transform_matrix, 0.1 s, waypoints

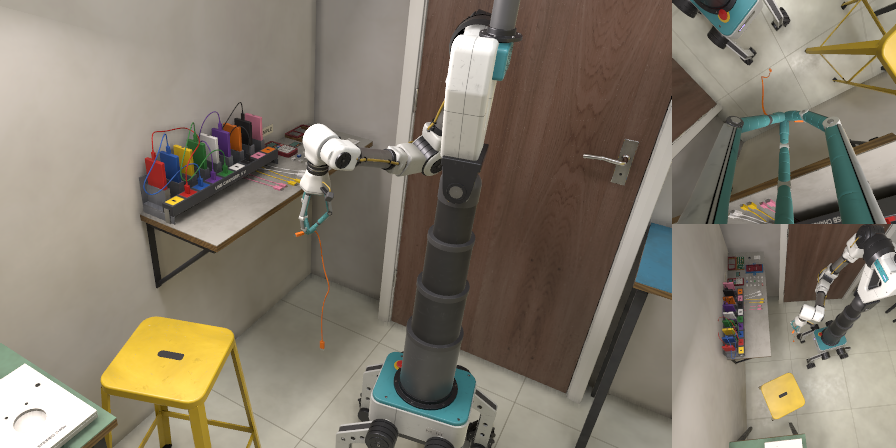R 406 -24 851, 12 -6 -99, 94 32 10, 0, tips 0 -3 201, 5 3 201, -6 4 201. Base. Camera -127 1293 1737, 28 -81 -52, -94 -35 4
matrix: -0.315 0.941 0.121 0.406 0.945 0.323 -0.057 -0.024 -0.093 0.096 -0.991 0.851; gripper: 0.000; thumb: 0.000 -0.003 0.201; index: 0.005 0.003 0.201; middle: -0.006 0.004 0.201
base: 0.000 0.000 0.000

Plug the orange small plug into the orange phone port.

matrix: -0.310 0.943 0.118 0.408 0.947 0.318 -0.050 -0.026 -0.085 0.096 -0.992 0.850; gripper: 0.004; thumb: 0.000 0.007 0.197; index: -0.007 -0.004 0.196; middle: 0.007 -0.004 0.196
base: 0.096 -0.020 0.000
